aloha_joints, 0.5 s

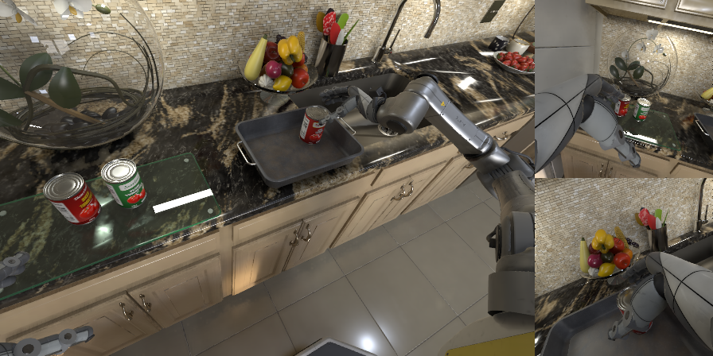R joints -34 59 53 122 -139 62 -81, 431 -647 163, 80 6 -60, 14 -99 8, 95, tips 10 -4 134, 25 107 136, 7 106 135, -11 107 131. L joints 57 46 -28 90 -94 54 -142, 671 37 258, -8 -76 -65, -95 26 -18, 104, tips 9 10 133, 25 -112 135, 6 -113 135, -11 -113 131. Torso joints 725. Camera 431 53 619, 12 -63 -77, -94 -31 11
[0.993, 0.794, -0.496, 1.576, -1.639, 0.939, -2.487, 1.00, 0.009, 0.010, 0.133, 0.025, -0.112, 0.135, 0.006, -0.113, 0.135, -0.011, -0.113, 0.131, -0.594, 1.035, 0.920, 2.133, -2.425, 1.087, -1.416, 0.92, 0.010, -0.004, 0.134, 0.025, 0.107, 0.136, 0.007, 0.106, 0.135, -0.011, 0.107, 0.131, 0.725]

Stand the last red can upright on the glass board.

[0.993, 0.793, -0.497, 1.573, -1.639, 0.939, -2.488, 1.00, 0.009, 0.010, 0.133, 0.025, -0.112, 0.135, 0.006, -0.113, 0.135, -0.011, -0.113, 0.131, -0.686, 0.969, 1.003, 2.084, -2.386, 1.021, -1.486, 0.92, 0.010, -0.004, 0.134, 0.025, 0.106, 0.136, 0.007, 0.107, 0.135, -0.011, 0.108, 0.131, 0.725]
